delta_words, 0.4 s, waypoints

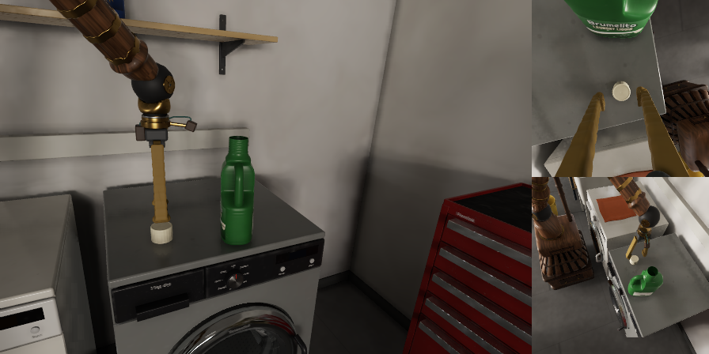R -262 364 754, 0 100 0, 34 0 -94, 84. Camera 457, 2 33 94, 100 -6 0

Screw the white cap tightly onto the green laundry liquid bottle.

R right 1 down 67 near 3 tipaway 0
